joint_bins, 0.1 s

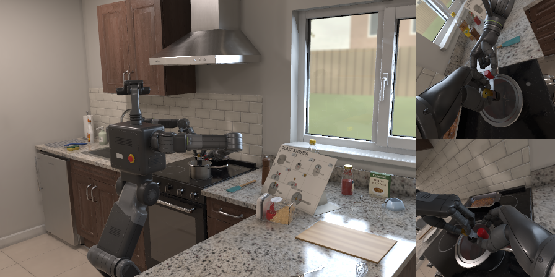R joints 89 48 -110 102 24 -3 133, 514 -44 151, -6 88 -47, 100 7 0, 34, tips 15 22 124, 24 72 126, 7 72 125, -10 40 66, -21 39 60. L joints 91 31 -90 91 95 -53 -7, 502 18 164, 1 0 -100, -41 91 0, 17, tips 14 -30 124, 24 -60 125, 6 -64 125, -10 -43 56, -22 -42 50. Torso joints 380. Base. Camera -1311 -1638 744, 74 64 -19, 65 -76 -3

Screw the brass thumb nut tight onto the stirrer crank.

128 128 128 128 128 128 128 84 128 128 128 128 128 128 128 128 128 128 128 128 128 128 128 128 128 128 128 128 128 128 5 128 128 128 128 128 128 128 128 128 128 128 128 128 128 128 128 128 128 128
